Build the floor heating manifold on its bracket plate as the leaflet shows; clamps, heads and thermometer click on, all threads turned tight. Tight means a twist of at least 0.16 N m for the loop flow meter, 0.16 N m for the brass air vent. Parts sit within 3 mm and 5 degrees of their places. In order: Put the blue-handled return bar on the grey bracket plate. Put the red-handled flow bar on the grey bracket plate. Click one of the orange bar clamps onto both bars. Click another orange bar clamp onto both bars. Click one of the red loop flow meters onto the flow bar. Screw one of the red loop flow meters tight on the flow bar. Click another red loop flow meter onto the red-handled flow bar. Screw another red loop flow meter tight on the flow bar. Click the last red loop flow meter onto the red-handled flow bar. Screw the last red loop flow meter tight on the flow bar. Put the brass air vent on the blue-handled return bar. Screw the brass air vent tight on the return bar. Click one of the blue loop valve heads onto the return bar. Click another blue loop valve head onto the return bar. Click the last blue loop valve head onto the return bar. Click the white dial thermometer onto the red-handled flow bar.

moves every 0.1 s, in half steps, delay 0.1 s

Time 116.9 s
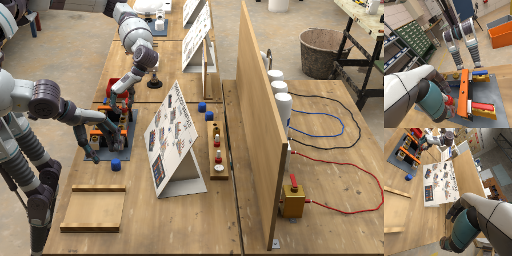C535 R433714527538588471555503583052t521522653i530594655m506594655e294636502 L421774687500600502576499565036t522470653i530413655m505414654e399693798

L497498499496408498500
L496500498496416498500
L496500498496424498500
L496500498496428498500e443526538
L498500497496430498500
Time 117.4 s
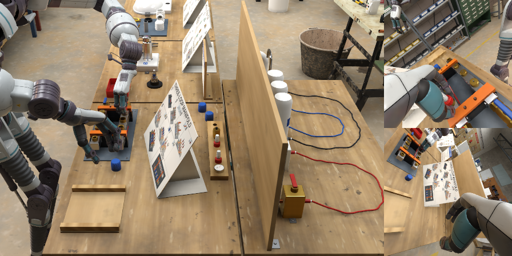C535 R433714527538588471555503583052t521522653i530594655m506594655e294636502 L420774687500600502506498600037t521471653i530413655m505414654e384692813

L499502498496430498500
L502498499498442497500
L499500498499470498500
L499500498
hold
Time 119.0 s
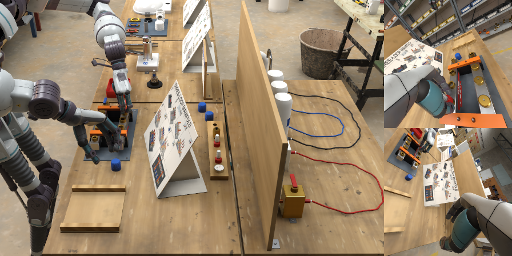C535 R433714527538588471555504583052t521522653i530594655m506594655e294636502 L420774686500600500456500590021t522462654i530422655m506420655e374701817

Lt502475491i500516494m500509496
Lt502481494i500512496m501507497
Lt502481494i499512496m501507497
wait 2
L501500502500528500500
L499500503502556499500
L499500503500564500500i500513496m500508498
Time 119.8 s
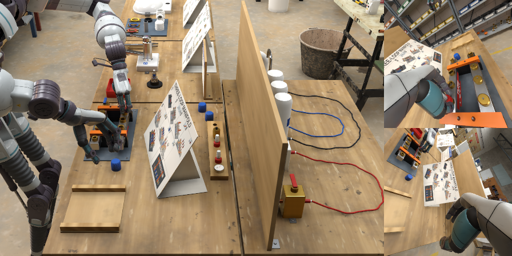C535 R433714527538588471555504583052t521522653i530594655m506594655e294636502 L420774686500600500463500593018t522460653i530423654m506421654e375699817

L501498502500560500500t502478492i500515495m500509497
L501498502501554502500t502475491i500516494
L501498502501544502500t502473490i499517494m501510496
L501498502501538502500
L501498502501536502500
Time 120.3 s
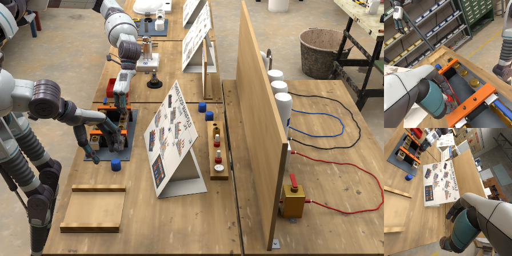C535 R434714527538588471555504583052t521522653i530594655m506594655e294636502 L420774687501600500514500599017t522460653i530424654m505422654e383694813

L501498502501536502500t501481494i500512496m501507497
L501498502501534502500t501480493i500513496
L500498500502534499500t501482494i500512496e527496476
L500498500502534499500t501481494i499512496
L500498500503536501500
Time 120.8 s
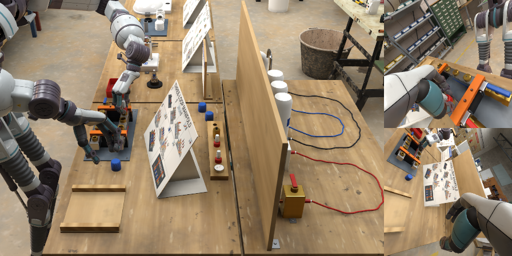C535 R434714527538588471555504583052t521522653i530594655m506594655e294636502 L420774687501600499545500589017t523460653i531423654m505422654e389694808

L501498502501536502500
L501498502501536502500t500478492i499514495m501508497
L501498502502534499500t500475491i499516494m501509497
L498498501502536499500t499473490i499518493e529492470
L498498501503536501500t498474490
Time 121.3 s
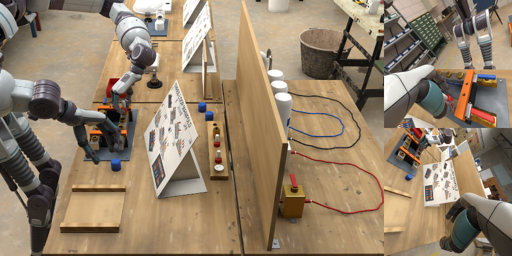C535 R434714527538588471555504583052t521522653i530594655m506594655e294636502 L421774687500600499571500570016t525460653i529423654m505423654e395695801

L501498502503532501500
L500498500500524500500t497474490
L500498500500518500500
L498498501503514501500t494474491
L498500501500496500500
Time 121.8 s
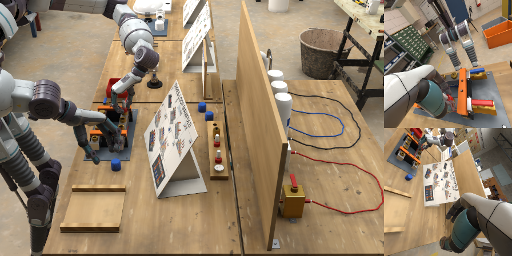C535 R434714527538588471555504583052t521522653i530594655m506594655e294636502 L421774687500600499586500551016t527459653i529422654m505424654e401695795

hold
hold
Lt494474490m501508496
hold
Lt496484495i500511497m501505498
Lt499497500i500502500m500501500
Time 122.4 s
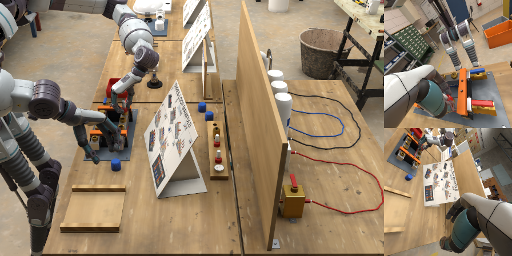C535 R433714527538588471555504583052t521522653i530594655m506594655e294636502 L421774688500600499585500553016t526459653i529422654m505423654e400695796

Lt500501500i500499500m500499500
hold
Lt499500500i500499500m500499500
Lt499500500i500499500m500499500
Lt500503500i500496500m500496500
Lt498509499i500492500m501491500
Lt496510499
